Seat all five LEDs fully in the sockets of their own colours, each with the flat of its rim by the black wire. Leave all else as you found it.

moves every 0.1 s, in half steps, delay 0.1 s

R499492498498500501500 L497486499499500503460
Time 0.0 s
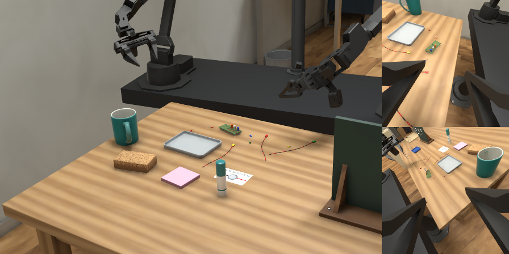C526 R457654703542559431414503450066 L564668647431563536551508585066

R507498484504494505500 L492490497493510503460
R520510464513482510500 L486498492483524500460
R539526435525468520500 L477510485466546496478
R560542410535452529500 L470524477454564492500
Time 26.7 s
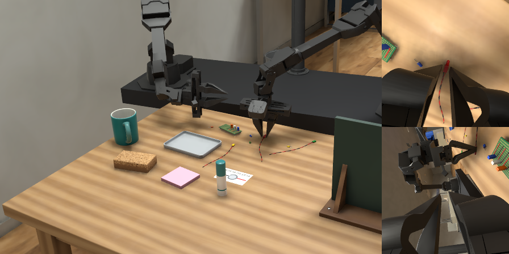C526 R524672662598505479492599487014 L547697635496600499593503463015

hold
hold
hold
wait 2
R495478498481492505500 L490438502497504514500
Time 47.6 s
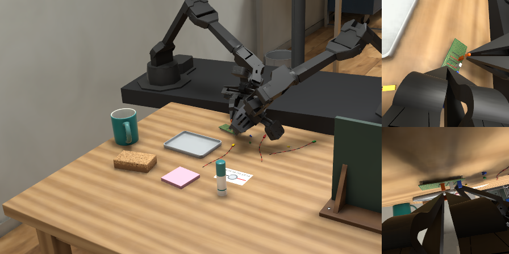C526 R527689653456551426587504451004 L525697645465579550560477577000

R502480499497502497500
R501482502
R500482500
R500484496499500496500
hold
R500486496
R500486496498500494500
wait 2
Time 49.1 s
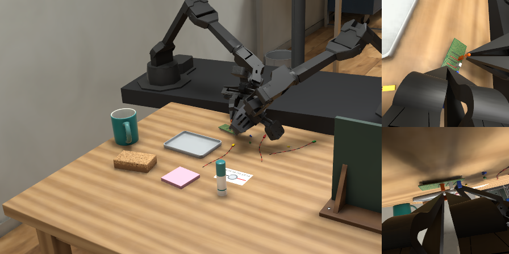C526 R526689653456551426587504451004 L525697645465579550560477577000

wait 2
R502476499
R503476501497502497500
R502476499
R503476497497500497500
R503474492
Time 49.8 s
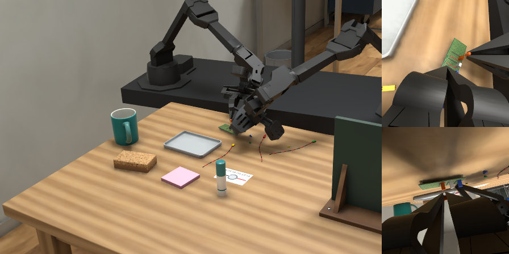C526 R526689654455551426587504450004 L525697645465579550560477577000

R505474492
R506476493
R505476496
R503478497496502495500
hold
R502478495
R502478493496500495500
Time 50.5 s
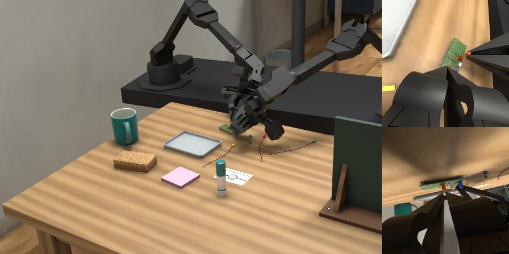C526 R526689654455551427587504450004 L525697645465579550560477577000

R502480493
R502482493
R502482493498500494500
hold
hold
R502478495495500498500
R503474497494500500500
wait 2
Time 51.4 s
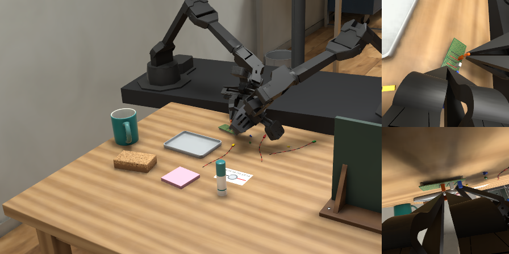C526 R526689654456551426587504450004 L525697645465579551560477577000

hold
R506476498
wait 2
R506478493495498498500
R508478493496498495500
R506478493
R506480498
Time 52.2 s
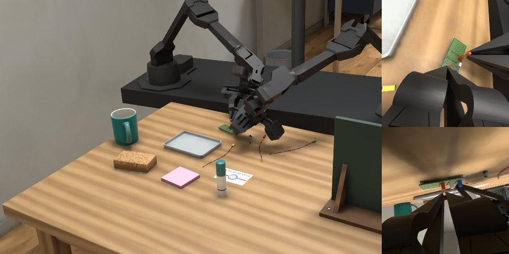C526 R526688654455551426587504450004 L525697645465579551560477577000

R502478499497502497500
hold
R501478497497502497500
R502478495497500497500
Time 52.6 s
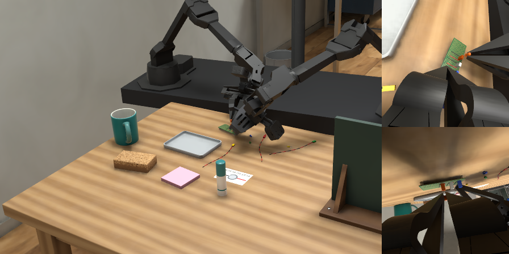C526 R526689654455551426587504450004 L525697645465579551560477577000

R503480492496498495500
R505480492
R504482494
R504482499499500496500
R501484497
R501484497498500494500
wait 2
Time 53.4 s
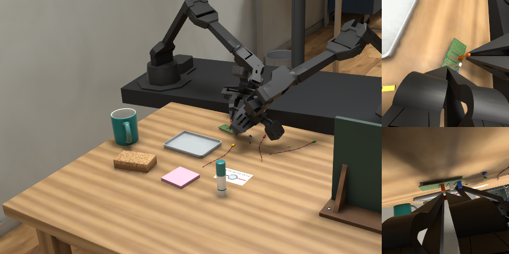C526 R526689654456551426587504451004 L525697645465579551560477577000

hold
R503484497499500496500
hold
R503484497499498496500
R503486497
R503488497
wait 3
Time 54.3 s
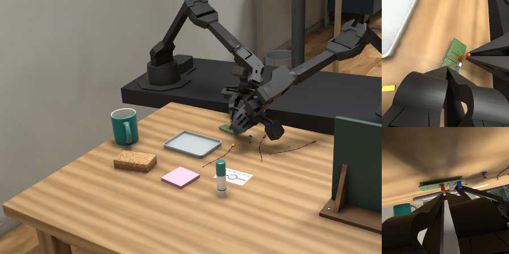C526 R526689654456551426587504451004 L525697645465579551560477577000

hold
R503482497497498497500
R505476496496498500500
R506474498
R506474498494498500500
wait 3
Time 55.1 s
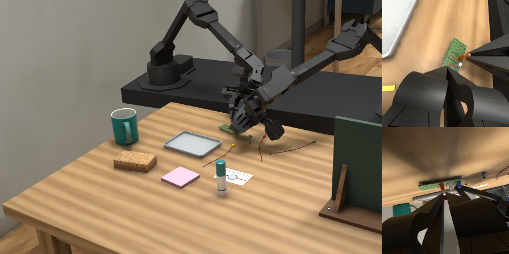C526 R527689653456551426587504451004 L525697645465579551559477577000

hold
R502478499497502497500
R500478500
hold
R502478495
hold
R502478493496498495500
R502478493496500495500
R499478496
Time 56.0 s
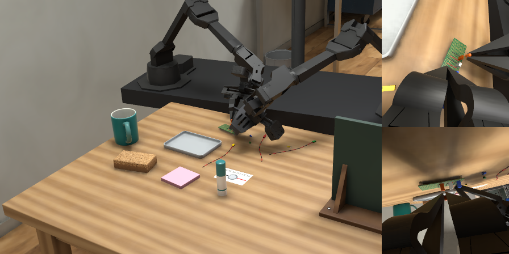C526 R527689654456551426587504451004 L525697645465579551559477577000

R497478497497502497500
R496480500
R499480496
R500480496497500497500
hold
R503482497498500494500
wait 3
R503478497497500497500
R504474499496500500500
R504472499
hold
hold
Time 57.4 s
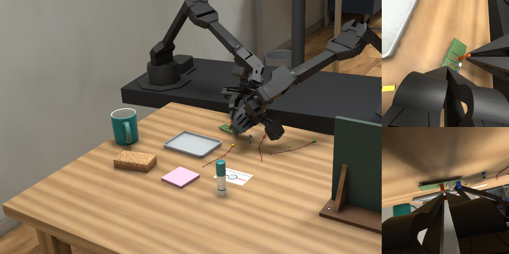C526 R526689654456551426587504451004 L525697645465579551559477577000

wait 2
R507472495493498498500
R507470495
R507470495494498500500
hold
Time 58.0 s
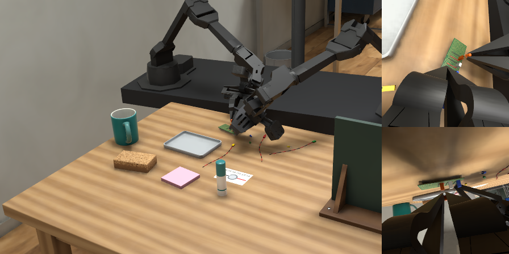C526 R527688653456550425587504451004 L525697645465579551559477577000

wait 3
R501476497497502497500
R497478499
R499478496
R502478493497500497500
hold
R503478492497498497500
R504480494
R503480497499500496500
R502480499
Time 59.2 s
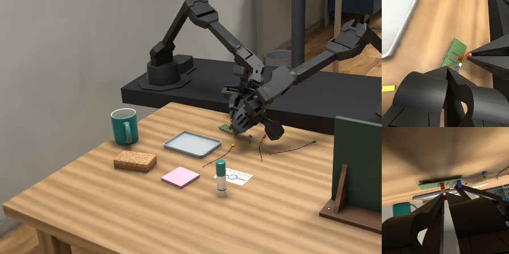C526 R527688654456550426587505452004 L525697645465579551559477577000

R500480500499502496500
R501480497
R502480493497500497500
R502482493
R502482493499500496500
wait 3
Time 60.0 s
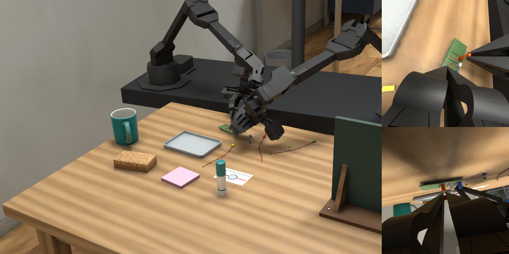C526 R526689654456552427587505452004 L525697645465579551559477577000

R502482495
R502482495497500497500
R502484495
R502486495499498496500
hold
R503488497
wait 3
R502468495498500490500 L493462498496500506500
R502454493499498486500 L488426496496500512500
R502450493499498481500 L485418495494500513500
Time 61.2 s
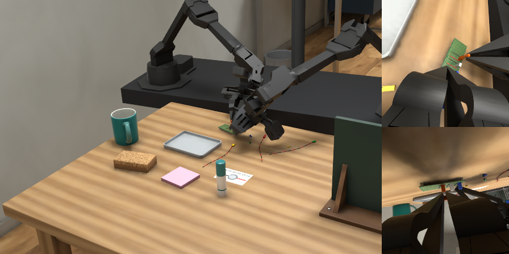C526 R526689654456552427588505452004 L525697645465579551559477577000

R502454493499500481500 L485416495
R500474496501500487500
R499494498502500493500
R499498498
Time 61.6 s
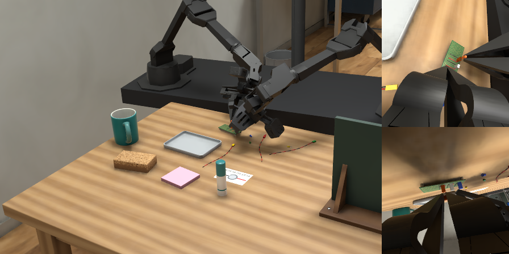C526 R526690653460557428588502452004 L525695645465579550559478577000

R499500498
R500500500
R500502500
hold
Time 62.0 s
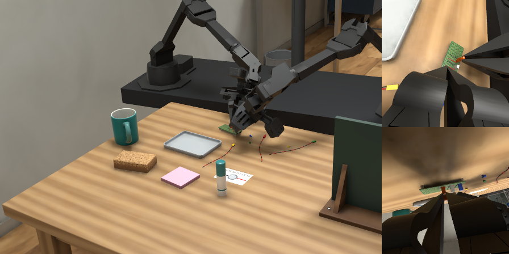C526 R526690653461558428588500452004 L525694645465579550560478577000

hold
hold
hold
R502502499
hold
R502504499
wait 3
R503484497497498497500
R504468494494498496510
R504466494494500496506
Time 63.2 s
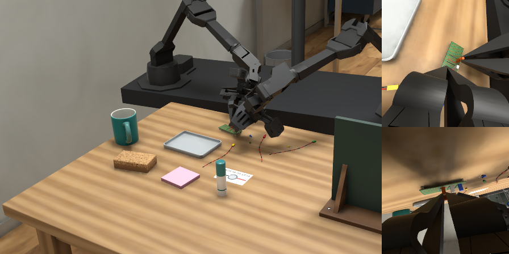C526 R527690653461557428588500452004 L525694645465579550560478577000

R502464495494500496500
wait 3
R502462495
R502450493492500495500
R503438490491500493500
R502434489
hold
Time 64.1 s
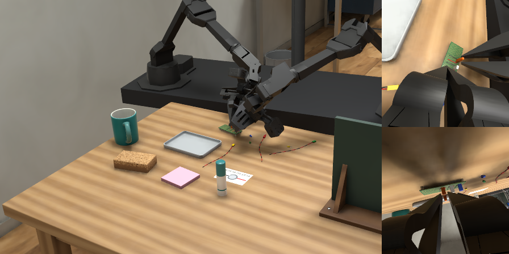C526 R527690653461558428588500453010 L525694645464579550560478577000

R502434489
hold
R505440490
R503444492491502493490
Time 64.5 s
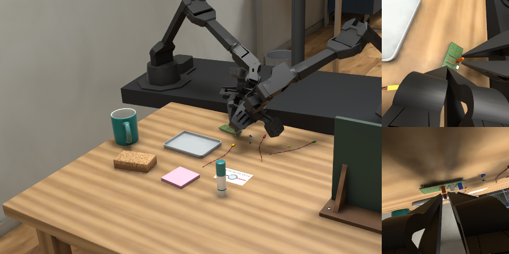C526 R526690653461558428588501453010 L525694645464579550560478577000

R503446492
R503450492
R505452492
R505454492
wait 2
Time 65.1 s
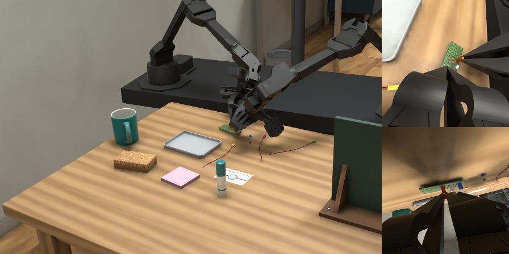C526 R526690653461558428588500452004 L525694645464579550560478577000

hold
R506460493493498494500
R504466494
R504468494495498493500
R502470495
R500474496498500494500
R501478497
R499480498500500494500
